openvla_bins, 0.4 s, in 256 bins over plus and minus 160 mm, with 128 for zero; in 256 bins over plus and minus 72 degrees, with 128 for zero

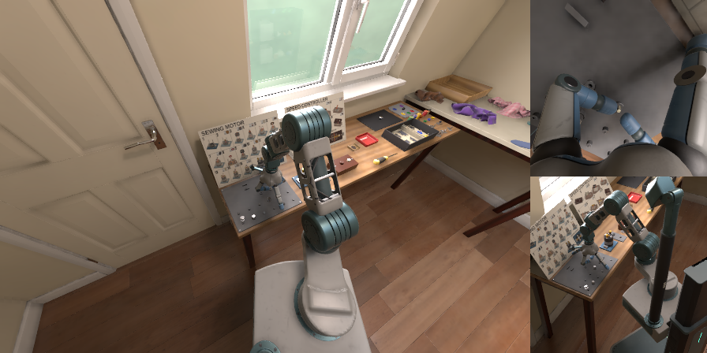R 28 70 920, 0 64 77, 91 -31 26, 14, tips 0 -16 128, 124 0 138, 0 17 128, -124 0 138. Base. Head -1 50. Camera 1497, 0 -64 -77

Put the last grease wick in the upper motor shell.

128 129 129 128 128 128 11 128 132 128 128 128 128 128 124 128 128 128 128 128 128 128 128 128
